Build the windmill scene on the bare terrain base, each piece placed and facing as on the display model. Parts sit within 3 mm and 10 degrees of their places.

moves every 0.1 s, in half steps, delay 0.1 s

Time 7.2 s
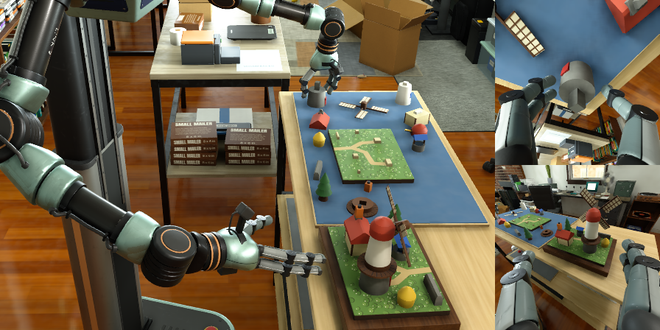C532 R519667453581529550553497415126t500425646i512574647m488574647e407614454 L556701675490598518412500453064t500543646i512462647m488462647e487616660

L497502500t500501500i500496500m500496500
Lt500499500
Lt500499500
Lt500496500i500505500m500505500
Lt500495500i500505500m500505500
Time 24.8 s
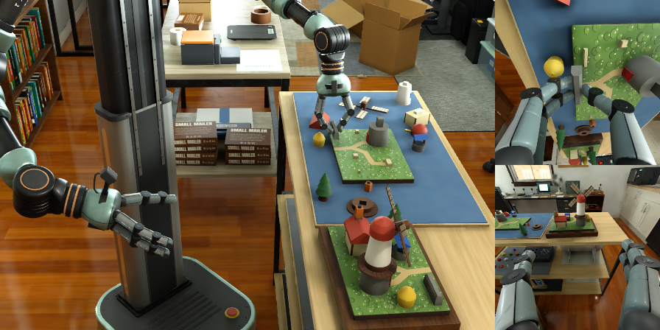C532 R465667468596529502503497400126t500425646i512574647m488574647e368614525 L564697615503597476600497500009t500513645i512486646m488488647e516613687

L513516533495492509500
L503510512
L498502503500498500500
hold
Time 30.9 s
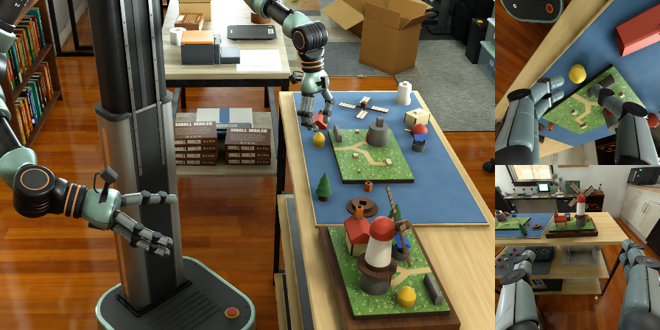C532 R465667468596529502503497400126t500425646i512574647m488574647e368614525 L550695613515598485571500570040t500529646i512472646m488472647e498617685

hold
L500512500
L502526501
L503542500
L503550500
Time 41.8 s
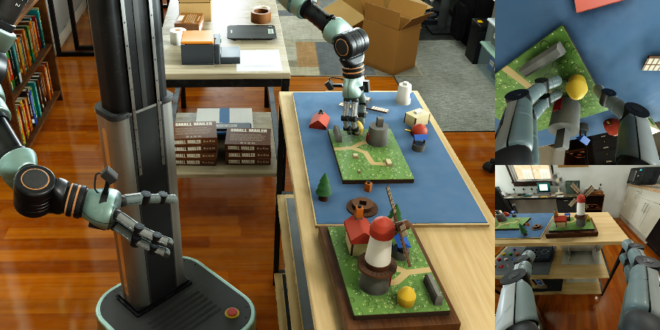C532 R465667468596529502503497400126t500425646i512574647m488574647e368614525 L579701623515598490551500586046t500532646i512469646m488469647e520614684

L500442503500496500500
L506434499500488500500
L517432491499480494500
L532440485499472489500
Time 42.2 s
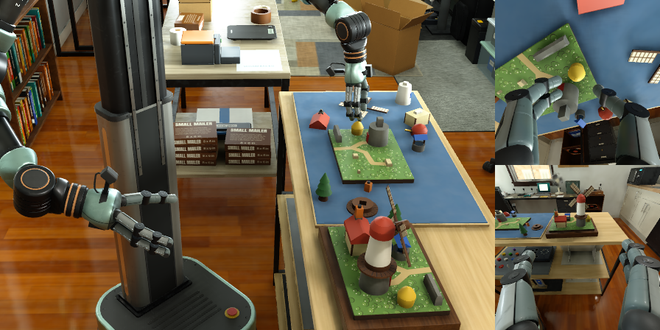C532 R465667468596529502503497400126t500425646i512574647m488574647e368614525 L580688622518598492544500590046t500532646i512469646m488469647e527606690

L547452476497466485500
L556468470495466483500
L563482468491466485500
L565492469489468489500
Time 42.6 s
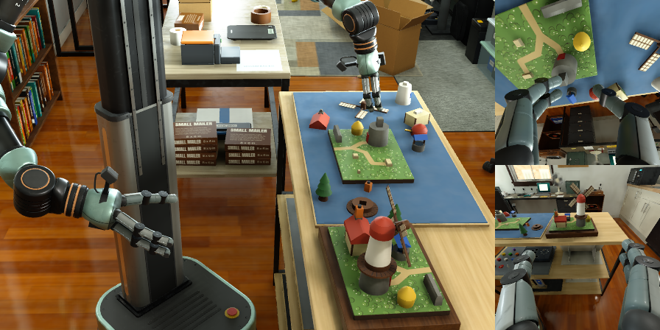C532 R465667468596529502503497400126t500425646i512574647m488574647e368614525 L592681617530595494521500598046t500532646i512469646m488469647e530610684

L566498471487466495500
L566504471489466501500
L566512471495466506500
L565520469501466511500
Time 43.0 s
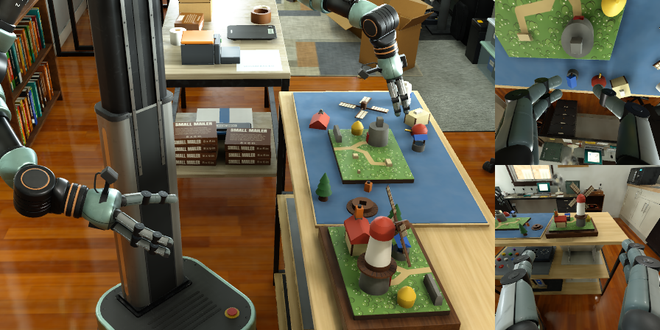C532 R465667468596529502503497400126t500425646i512574647m488574647e368614525 L608682609530595496493506600046t500532646i512469646m488469647e533617670

L557532473506466512500
L544544479508464509500
L527546488508468503500
L514534495506474499500
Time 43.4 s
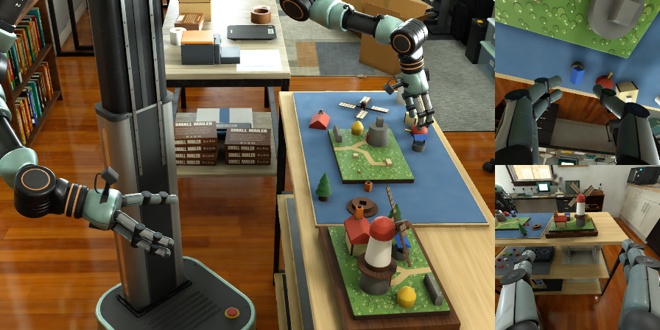C532 R465667467596529502503497400126t500425646i512574647m488574647e368614525 L616690605524597506472501596046t500532646i512469646m488469647e539622649

L503518502504484498500
hold
L498502503
L499500502
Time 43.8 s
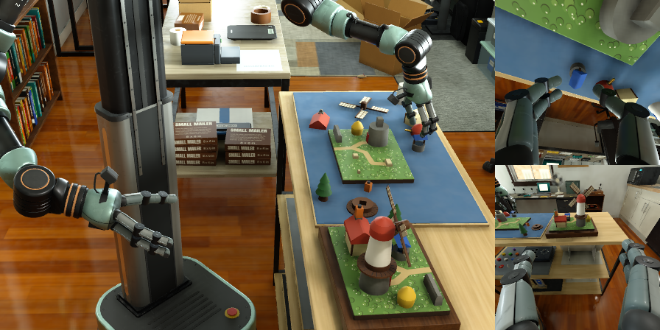C532 R465667468596529502503497400126t500425646i512574647m488574647e368614525 L617693606524597509465500594046t500532646i512469646m488469647e539622646

hold
L502502501
L500512503
L500526503
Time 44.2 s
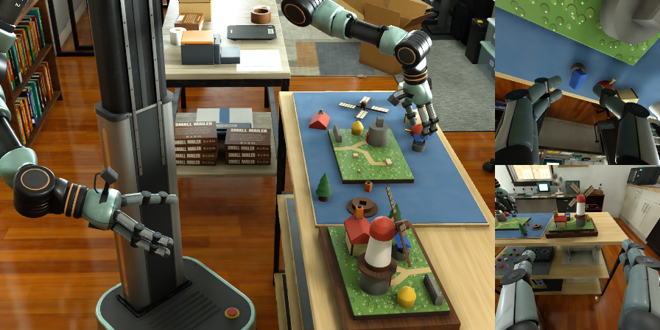C532 R465667467596529502503497400126t500425646i512574647m488574647e368614525 L617695606524597509465500594046t500532646i512469646m488469647e539622645

L502538504
L505544504
L505544504
L503538502
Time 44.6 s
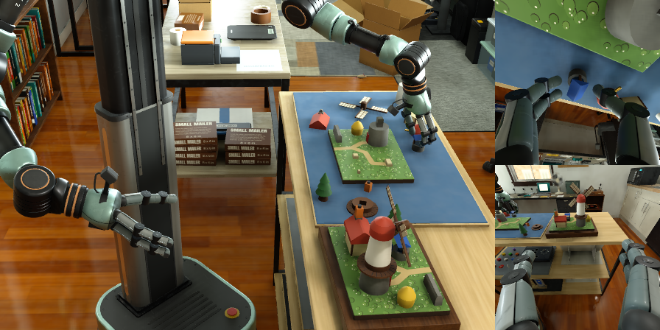C532 R465667467596529502503497400126t500425646i512574647m488574647e368614525 L618704606524597509465499594046t500532646i512469646m488469647e539623641

L500526503
L499514502
hold
hold
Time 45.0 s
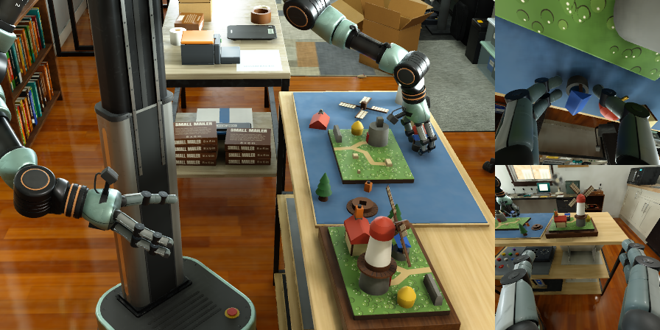C532 R465667468596529502503497400126t500425646i512574647m488574647e368614525 L618707606524597509465500594046t500532646i512470646m488469647e540622638

hold
Lt500496500i500503501m500505500
Lt500495500i500504501m500506500
Lt500495500i500505500m500506499
L499500504t500495500i500505500m500506500
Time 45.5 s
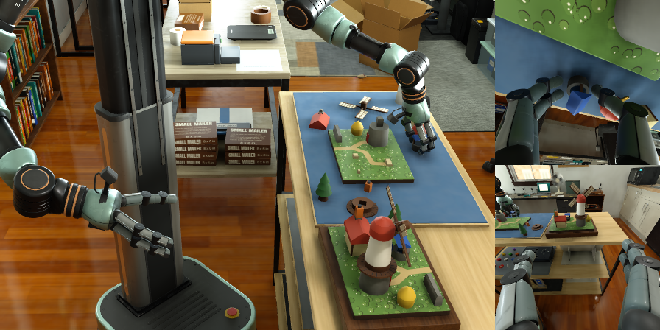C532 R465667467596529502503497400126t500425646i512574647m488574647e368614525 L618707606524597509465500594039t500528646i512471647m488473647e540622638

Lt500495500i500506500m500506500
Lt500495500m500505500
Lt500495500i500506500m500506500
Lt500500499i500506500m500501500
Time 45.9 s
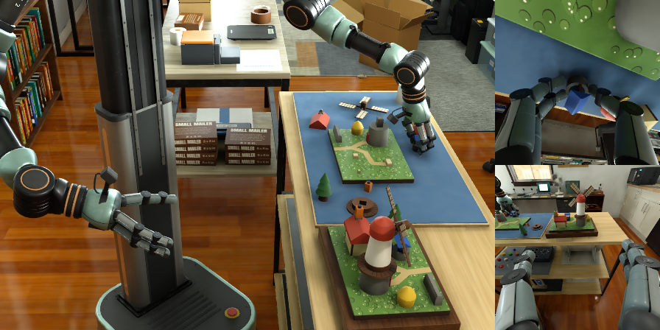C532 R465667467596529502503497400126t500425646i512574647m488574647e368614525 L618707606524597509465500594030t500523646i512475647m488478647e540622639

Lt500501499i500507499
Li500507499
Li500507499m500501499
hold
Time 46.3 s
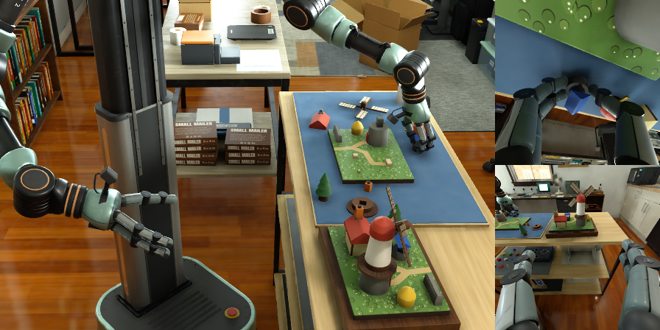C532 R465667467596529502503497400126t500425646i512574647m488574647e368614525 L618707606524597509465500594029t500525645i512479647m488478647e540622639

Lt500495499i500503499m500505499
Lt500490498i500506498m500509498
Lt500486496i500510497m500511497
L499494502i500510497
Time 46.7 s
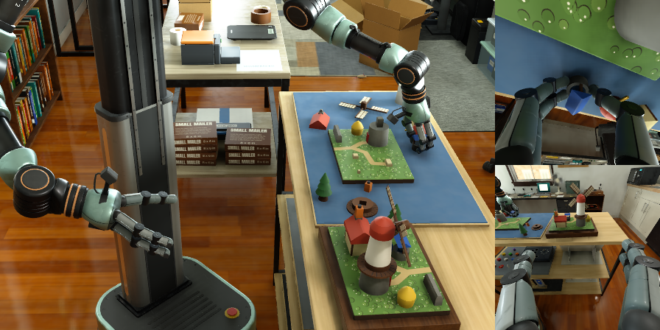C532 R465667467596529502503497400126t500425646i512574647m488574647e368614525 L618707606524597509465500594027t500524645i512480647m488479647e540622639

L499486502i500511497m500512497
L498474496500506500500t500489497i500509498m500510497
L494466488499512502500t500491497i500507498m500508497
L489468471499522502500
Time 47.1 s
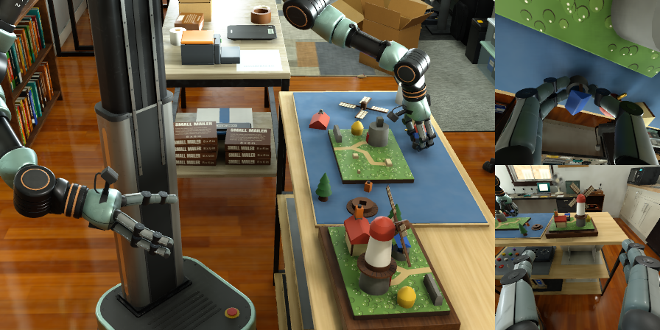C532 R465667468596529502503497400126t500425646i512574647m488574647e368614525 L618703605524597508469500595026t500523645i512481647m488480647e539623641

L485474458496532502500
L481482450494538501500m500508498
L481486447494540498500
L479492448494538495500
